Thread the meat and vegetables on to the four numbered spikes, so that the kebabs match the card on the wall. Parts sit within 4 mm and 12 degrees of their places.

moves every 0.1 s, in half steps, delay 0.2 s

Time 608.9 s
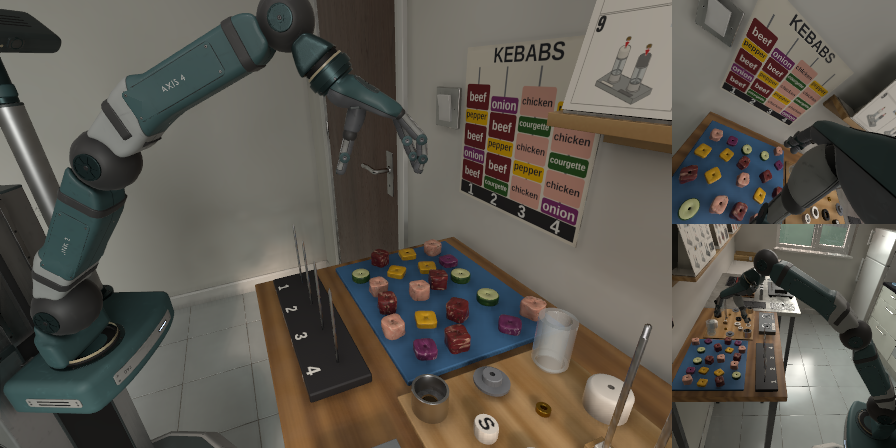C525 R515540385500600501600500493096t515488623i521606624m504606625e407529388

hold
R500496500e500496500
R500484500e500484500
R500466500e500468500
R500452500e504460499
R500442500e511462500
R500448500e506460500
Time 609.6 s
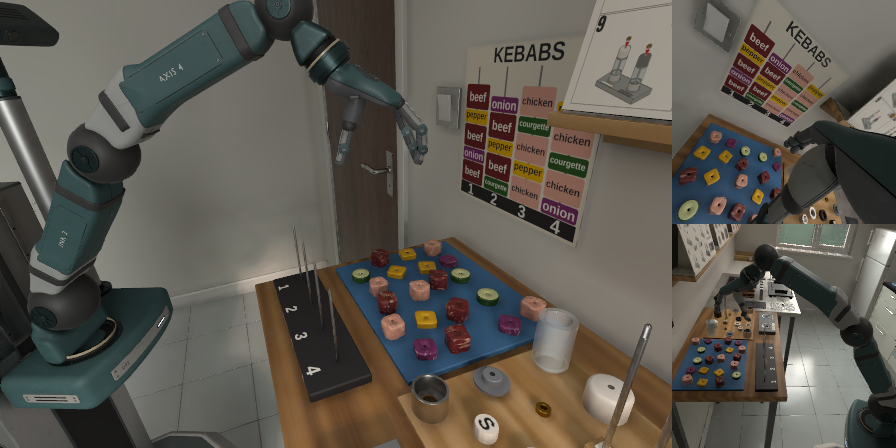C525 R515535385500600501600500493096t515488623i521606624m504606625e408526388

R501454498e503458499
R501458498e500456500
R500458500e498454499
R500458500e498454499
R500458500e496454501
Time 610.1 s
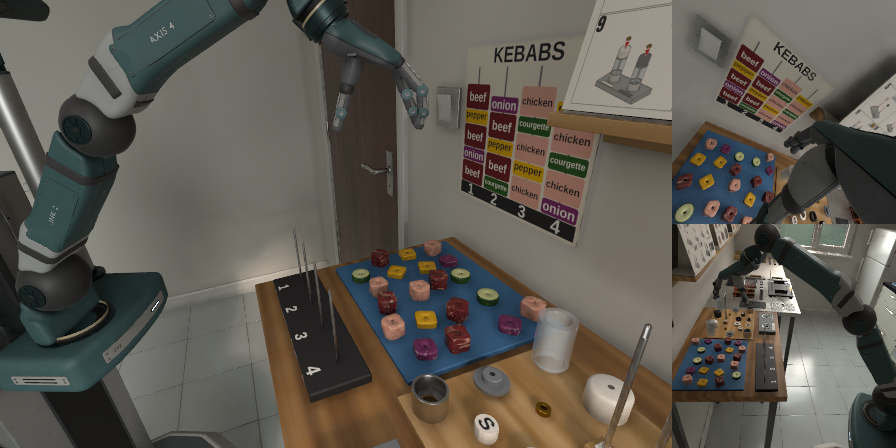C525 R515522385500600501600500493096t515488623i521606624m504606625e409515388

R500468500e489448500
R500484500e489466500
hold
hold
hold
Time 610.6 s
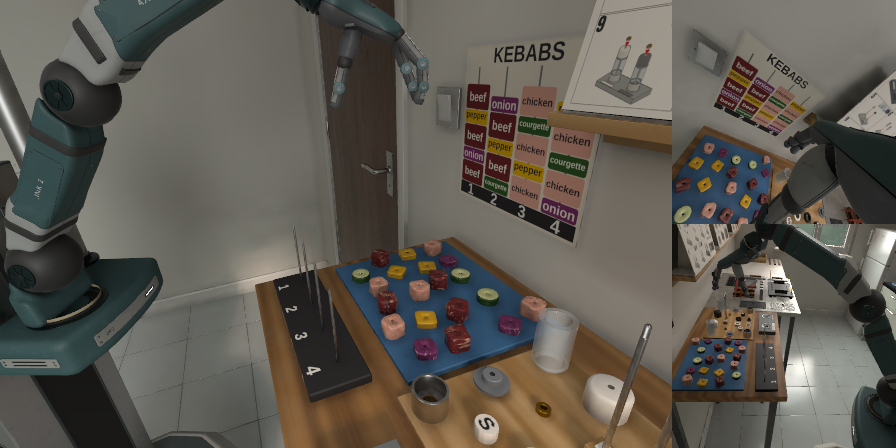C525 R515515385500600501600500493096t515488623i521606624m504606625e407504388

hold
hold
Ri499500500m500495500
Ri497500500m500471496
Ri495500500m501447477
Rm502448460
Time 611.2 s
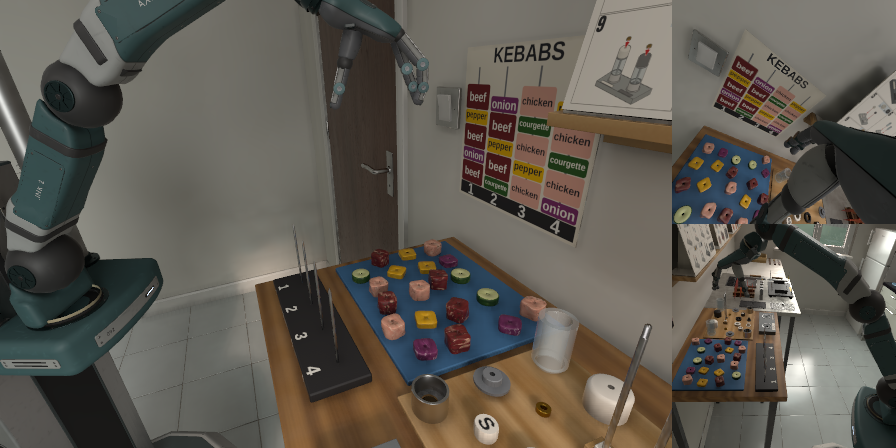C525 R515515385500600501600500493096t515488623i521606624m504602625e407504388

Ri497500500m502470456
Rm501490472
Rm500499489
Rm500499497
R499500502t500504501i500493501
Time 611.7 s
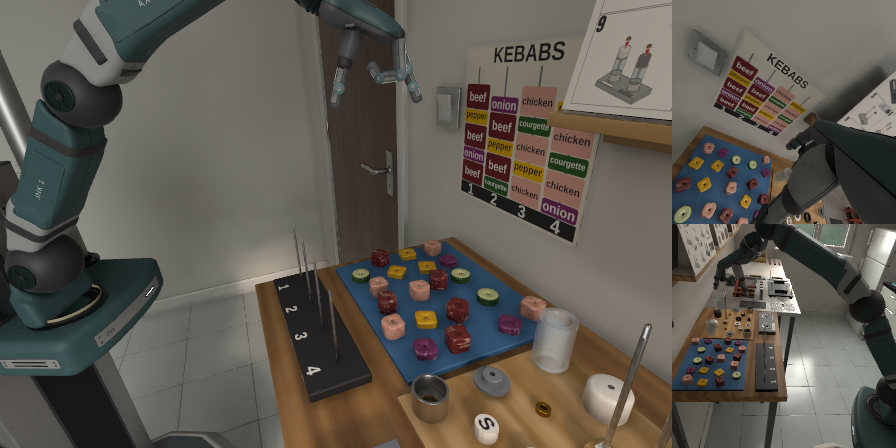C525 R515515385500600501600500493072t515488623i515605624m506544576e407504388

R489500519502500501500t500512501i500484501
R478500545504500499500t500513501i500485501
R463500570509500499500t500513500i500487500
R452502583511500500500t500512500i500487500
R446506587511498500500t500513500i500494500
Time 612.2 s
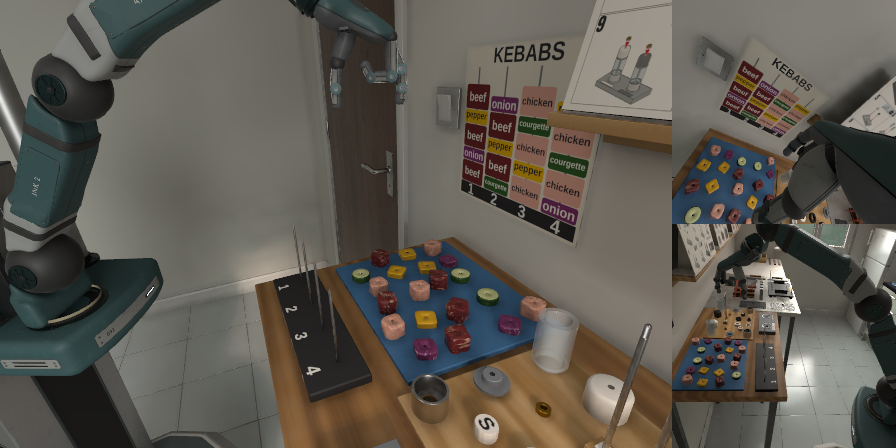C525 R512515391500600503600500493051t515500624i515589625m506543575e404502390

R443508588511498500500t500511500i500495500
R440512587513498500500t500504500i500497500
R434514585513498500500t500502500
R431516582513498500500i500497500m500500499
R430518579513496500500t500508499i500491499m500500497
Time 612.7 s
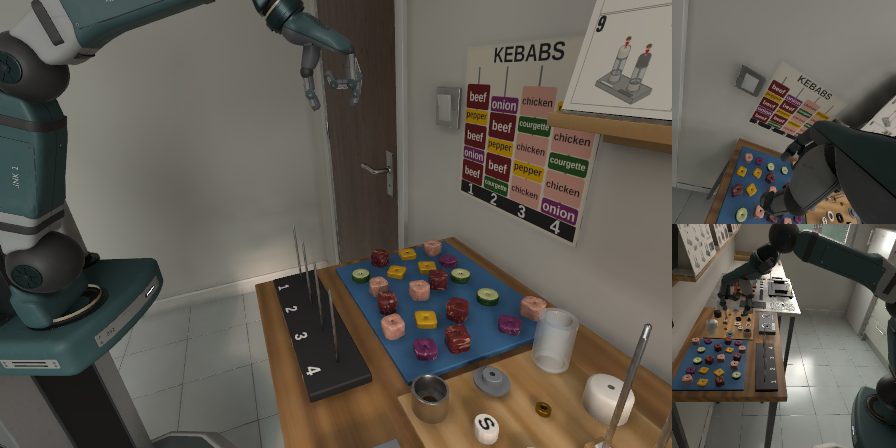C525 R498517413501599513600500494031t515514624i515578625m506543575e386493394

R427522574511496500500t500502500i500498500m500500499
R424526571513496500500i500503500m500500501
R421528567513496500500t500497500
R420530563513496500500
R420532557511494500500t500499500
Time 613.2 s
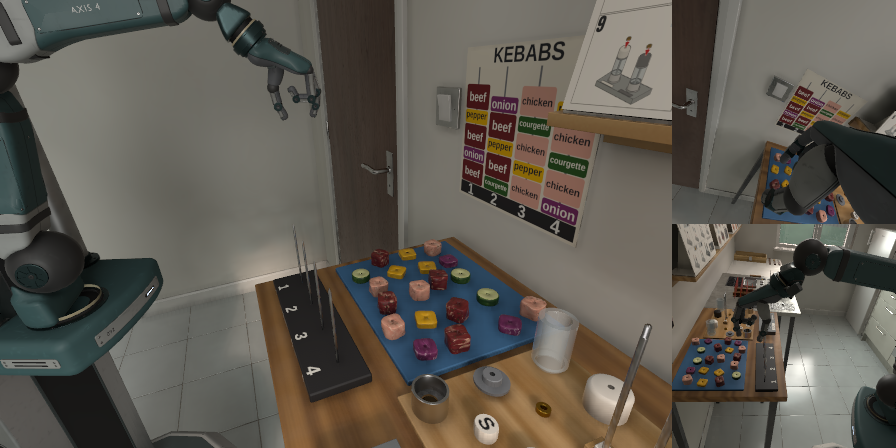C525 R479523431501597523600500497027t515517624i515576625m506543574e367489394

R422534551511494500500
R433530540510496501500
R449524531508498503500
R470514519504498501500
hold
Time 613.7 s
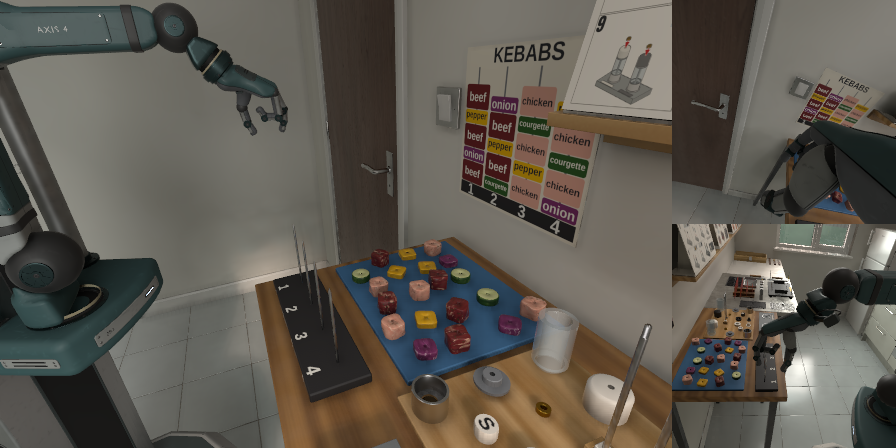C525 R460531444500595532600500501029t515516624i515578625m506543574e351489388

hold
hold
hold
B500500496
B500500489
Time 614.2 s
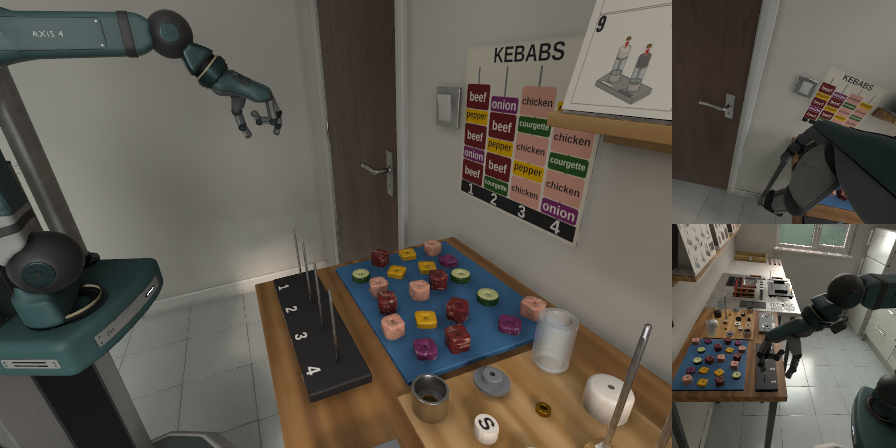C525 R458532445499594533600500502029t515516624i515578625m506543574e349490387

B500500478
B500500469
B500500460
R501500498 B500500452
B500500444
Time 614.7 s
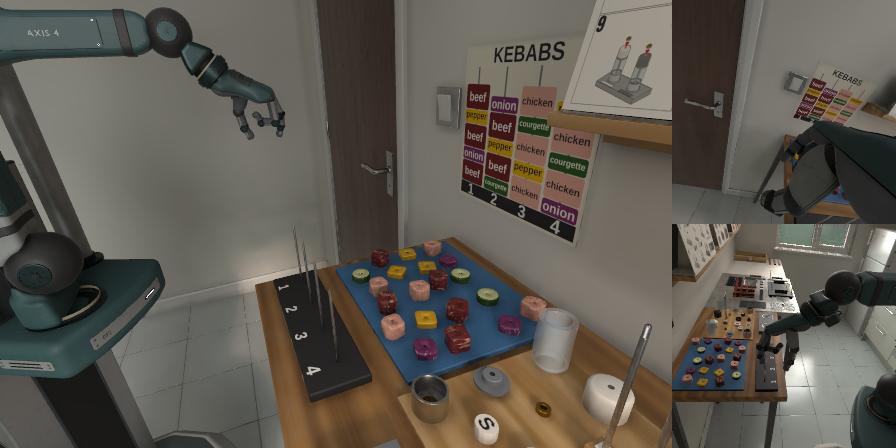C525 R461532438502594533600500495029t515516624i515578625m506543574e349490386

B500500437
B500500431
B500500425
B500500421
R499500497 B500500417
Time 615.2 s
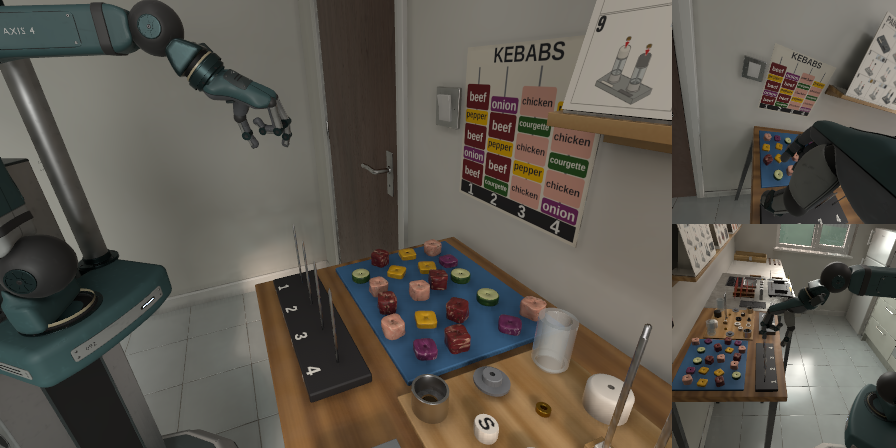C525 R468532411509594532596500474029t515516624i515578625m506543574e347490386

B500500415
B500500413
B500500414
B500500415
B500500416
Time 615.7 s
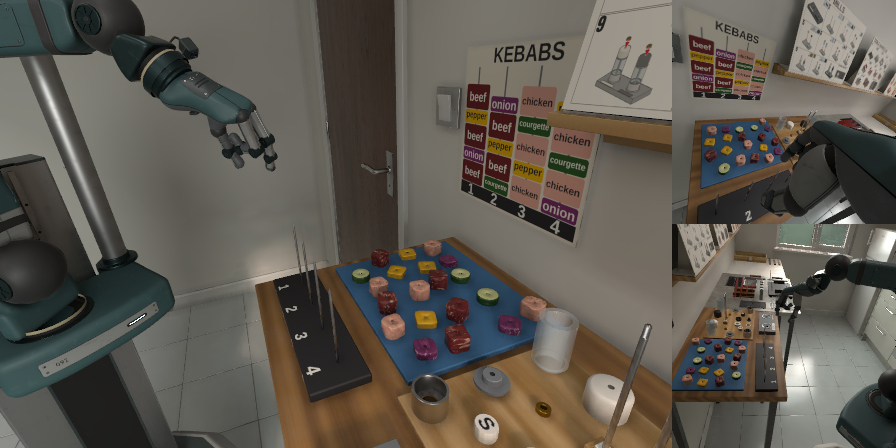C525 R468532373518594528584500446029t515516624i515578625m506543574e345490385

B500500418
B500500422
R500500500 B500500427
B500500433
B500500440
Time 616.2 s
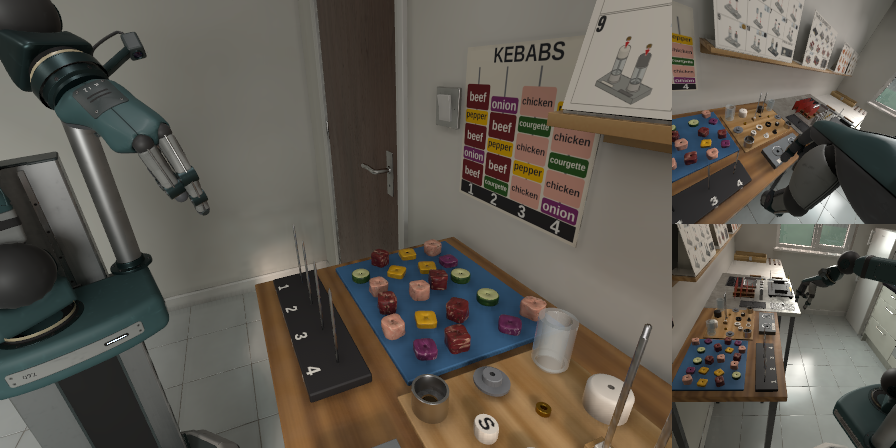C525 R457532338525594522565500424029t515516624i515578625m506543574e343490385

R500500500 B500500447
B500500454
B500500463
R500500500 B500500472
B500500481
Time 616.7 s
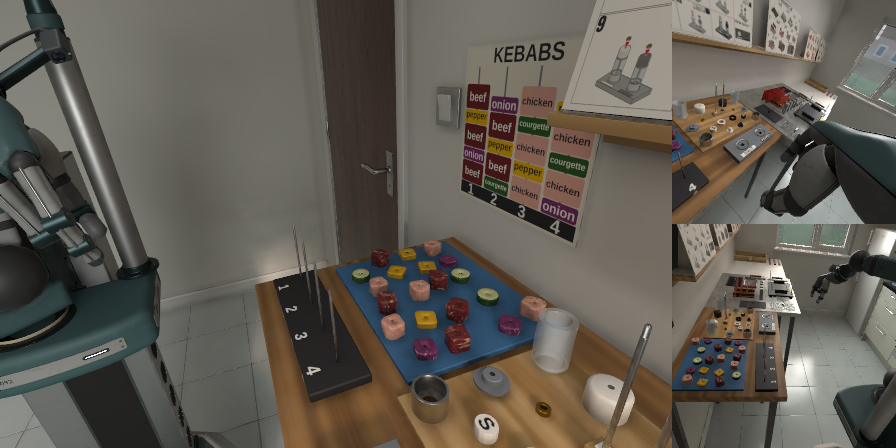C525 R444532318529594516549500413029t515516624i515578625m506543574e341490386

B500500490
R502500501 B505500498
B516500503
B530500506
B543500508
